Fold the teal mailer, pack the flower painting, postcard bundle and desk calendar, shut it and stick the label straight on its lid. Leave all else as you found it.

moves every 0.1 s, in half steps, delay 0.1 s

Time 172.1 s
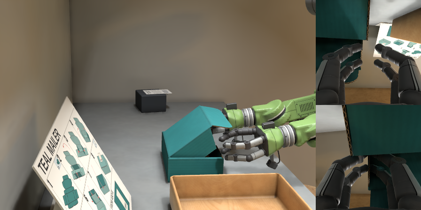C515 R528603585401514497502495400000t519495646i518507646m482506646r482494646e655581625 L546602528403519485516504401025t519521647i518480647m482479647r482521647e669583496

L477484434507500464500t500502500i500498500m500498500r500502500
L472482456511508464500t500504500i500496500m500496500r500504500
L474484477515516465500t500503500
L473484487517520466500e443516549
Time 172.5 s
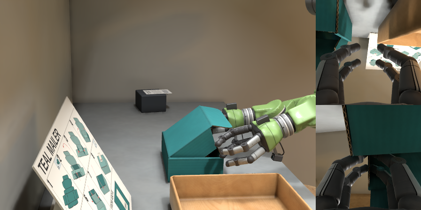C515 R528603585401514497502495400000t519495646i518507646m482506646r482494646e655581625 L541600516411544489515506401034t519525647i518476647m482475647r482525647e673582506

L468484488520524462500t500503500i500496500m500496500r500503500e408520540
Re500502500 L460482488527530454500e363508522
Re500504500 L452480491533532447500t500503500i500497500m500497500r500503500e330488495
L446482506539532443500m500498500
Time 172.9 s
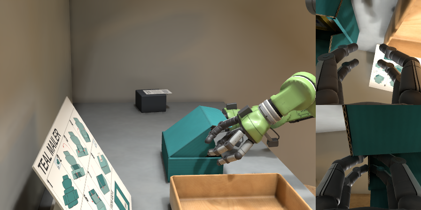C515 R528603585401514497502495400000t519495646i518507646m482506646r482494646e655581625 L534597514428568514500521402041t519529647i518471647m482471647r482528647e654585515

L445486523542532440500
L442490538546528441500
L442494553549524442500t500501500i500499500m500499500
L442502564549522444500
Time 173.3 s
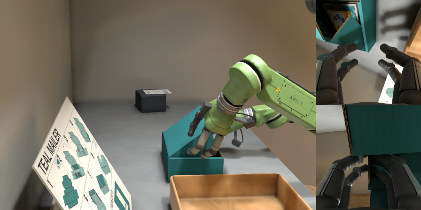C515 R528603585401515497502495400000t519495646i518507646m482506646r482494646e655581625 L523595521466580550495552415044t519530647i518470647m482470647r482530647e617576507

L451512564543520450500
L471526552526512470500
L492536533510502488500
L503532518
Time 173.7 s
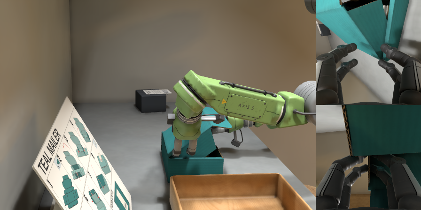C515 R528603584401515497502495400000t519495646i518507646m482506646r482494646e655581625 L515599532495569572503572431045t519531647i518470647m482469647r482530647e593563503

L506522508t500499500
L503516503498500499500
L503518503496500499500i500501500
Li500503500
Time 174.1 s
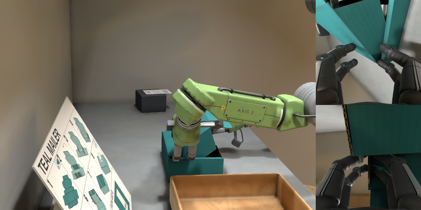C515 R528603584401514497502495400000t519495646i518507646m482506646r482494646e655581625 L515602533495570572504572430045t519527646i518467647m482469647r482528647e593564504

L505514506t500504501i500505499r500503500
Lt499505501i500506499r500504500
Lt499506501i500507499r500505500
Rt499517491i500474486m500475485r500525486
Rt500504498i500493497m500493497r500506497 Lt500507502i500508500r500506501
Rt500499500i500501500m500501500r500499500 Lt500508502i500509500
Rt500499500i500501500m500501500r500499500
Rt500499500i500502500m500501500r500499500 Lt500508502i500509499r500506501
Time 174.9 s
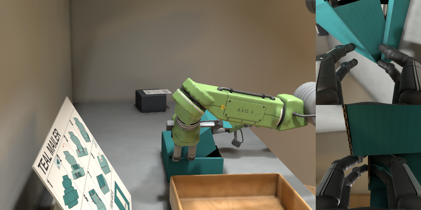C515 R528603584401514497502495400000t519493647i518509647m482508646r482492646e655581625 L515602534495570571504571430044t518527646i518467647m482469647r482529646e593564504

Rt500498499i500502499m500502499r500498499 Lt500509502i500510499
Rt500492500i500507500m500507500r500494500
Rt500487499i500509500m500511500r500488500 Lt499509502r500506502
Rt500487499m500509500r500490500 Lt499510502i500510498
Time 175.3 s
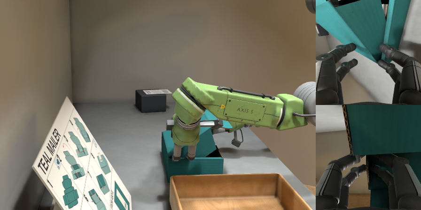C515 R528603585401514497502495400010t519487647i518513646m482512646r482488646e655581625 L514602534495570571504571430044t519528646i518468647m482469647r482529646e593564504

Rt500492499m500505500r500495500 Li500510498
Rt500499500
Rt500503501 Lt499510501i500510498r500506501
Lt499511501
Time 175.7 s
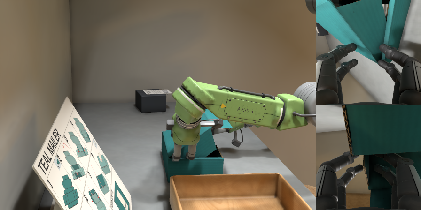C515 R528603585401514497502495400025t519478646i518519647m482519646r482481646e655581625 L514602534495570571504571430043t518528647i518469647m482469647r482530647e593564504

hold
Li500510498
hold
Lt500511502
hold
R513500500
R547498502
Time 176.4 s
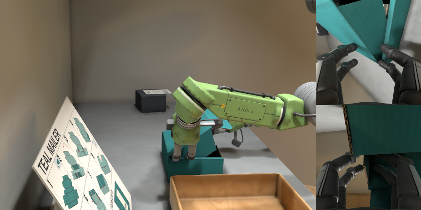C515 R528603585401514497502495400022t519481647i518519647m482519646r482481646e655581625 L514602534495570571504571430043t518529646i518471647m482469647r482530647e593564504

R580494500i500499500 Lt500512502i500508498
R586486485502498501500t500506498i500492497m500493498r500507498 L506518502
R578476466502498501500t500503500i500497500m500498501r500502501
R561466446503498499500t500504501i500496501m500497501r500503501
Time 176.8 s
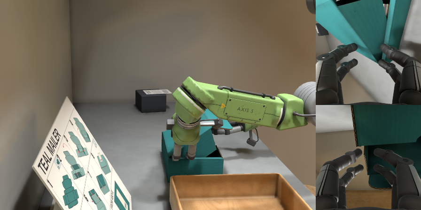C515 R542601583401514497503495400020t519482646i518517646m482518646r482482646e660577637 L514602534495570571504571430042t518529646i518471647m482469647r482530647e593564504

R551460432505496497500t500503501i500498501m500498501r500502501 Li500507498
R548458425507496498500t500505500i500496500m500495500r500505500
R543454423505496497500t500506500i500495500m500495500r500505500
R528450423t500505500i500495500m500495500r500505500
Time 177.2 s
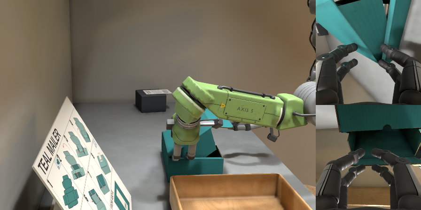C515 R555594571401516495505498400010t519487647i518513647m482514647r482486647e647577644 L514602534495570571504571430042t518529646i518471646m482469647r482530647e593564504

R507448423503500499500t500505500i500495500m500495500r500505500 Li500506499
R482456423t500505500i500495500m500495500r500505500
R463470430i500495500m500495500r500505500 Li500505499
R459490450t500505498i500493497m500493497r500507497
